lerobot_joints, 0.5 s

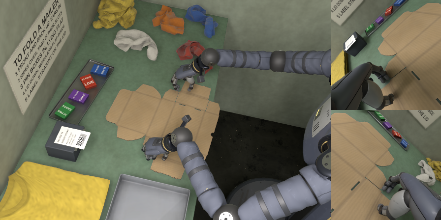R joints 43 27 -42 82 33 -73 24, 630 -183 17, -11 -3 -99, 98 16 -11, 35, tips 15 21 124, 24 71 125, 6 72 125, -10 40 67, -21 39 60. L joints 52 36 -64 90 37 -71 49, 602 181 18, -11 0 -99, -99 0 11, 37, tips 15 -21 124, 24 -74 125, 6 -72 125, -10 -40 67, -21 -39 59. Torso joints 690. Base. Camera 397 848 1246, 17 -58 -80, -92 -38 7
{"right_j1.pos": 42.6, "right_j2.pos": 26.8, "right_j3.pos": -42.1, "right_j4.pos": 82.0, "right_j5.pos": 32.7, "right_j6.pos": -73.0, "right_j7.pos": 24.1, "right_grip.pos": 37, "right_thumb_x.pos": 15.1, "right_thumb_y.pos": 21.4, "right_thumb_z.pos": 124.2, "right_index_x.pos": 23.8, "right_index_y.pos": 71.2, "right_index_z.pos": 125.4, "right_middle_x.pos": 6.4, "right_middle_y.pos": 72.2, "right_middle_z.pos": 125.1, "right_ring_x.pos": -9.9, "right_ring_y.pos": 40.2, "right_ring_z.pos": 66.5, "right_little_x.pos": -21.5, "right_little_y.pos": 39.2, "right_little_z.pos": 60.1, "left_j1.pos": 51.9, "left_j2.pos": 36.5, "left_j3.pos": -63.7, "left_j4.pos": 89.9, "left_j5.pos": 37.5, "left_j6.pos": -70.6, "left_j7.pos": 49.5, "left_grip.pos": 38, "left_thumb_x.pos": 15.1, "left_thumb_y.pos": -21.5, "left_thumb_z.pos": 124.2, "left_index_x.pos": 23.6, "left_index_y.pos": -74.0, "left_index_z.pos": 125.4, "left_middle_x.pos": 6.2, "left_middle_y.pos": -72.4, "left_middle_z.pos": 124.8, "left_ring_x.pos": -9.8, "left_ring_y.pos": -40.3, "left_ring_z.pos": 66.6, "left_little_x.pos": -21.2, "left_little_y.pos": -38.9, "left_little_z.pos": 59.3, "t1.pos": 689.9, "forward.pos": 0.0, "left.pos": 0.0, "turn_left.pos": 0.0}

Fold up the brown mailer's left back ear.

{"right_j1.pos": 37.6, "right_j2.pos": 29.0, "right_j3.pos": -41.3, "right_j4.pos": 91.8, "right_j5.pos": 28.7, "right_j6.pos": -77.9, "right_j7.pos": 33.2, "right_grip.pos": 37, "right_thumb_x.pos": 15.2, "right_thumb_y.pos": 21.1, "right_thumb_z.pos": 124.1, "right_index_x.pos": 25.1, "right_index_y.pos": 72.2, "right_index_z.pos": 125.7, "right_middle_x.pos": 6.6, "right_middle_y.pos": 71.7, "right_middle_z.pos": 124.9, "right_ring_x.pos": -10.2, "right_ring_y.pos": 40.7, "right_ring_z.pos": 66.4, "right_little_x.pos": -21.3, "right_little_y.pos": 39.2, "right_little_z.pos": 60.2, "left_j1.pos": 51.9, "left_j2.pos": 37.8, "left_j3.pos": -63.9, "left_j4.pos": 89.9, "left_j5.pos": 40.8, "left_j6.pos": -67.0, "left_j7.pos": 42.6, "left_grip.pos": 38, "left_thumb_x.pos": 15.2, "left_thumb_y.pos": -21.1, "left_thumb_z.pos": 124.1, "left_index_x.pos": 25.8, "left_index_y.pos": -72.4, "left_index_z.pos": 126.2, "left_middle_x.pos": 6.2, "left_middle_y.pos": -72.5, "left_middle_z.pos": 124.8, "left_ring_x.pos": -9.7, "left_ring_y.pos": -40.5, "left_ring_z.pos": 66.3, "left_little_x.pos": -20.9, "left_little_y.pos": -38.9, "left_little_z.pos": 59.2, "t1.pos": 689.8, "forward.pos": 0.0, "left.pos": 0.0, "turn_left.pos": 0.0}
